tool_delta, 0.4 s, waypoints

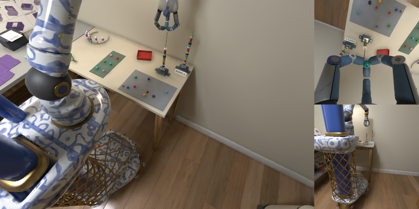R 65 403 690, 0 100 0, -78 1 62, 13, tips 0 -14 132, 13 7 132, -13 7 132. Base. Camera 1479, 5 84 54, 100 -6 0

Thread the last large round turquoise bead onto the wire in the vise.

R484500496500500502487t500504498i494497496m507496496 B500500500
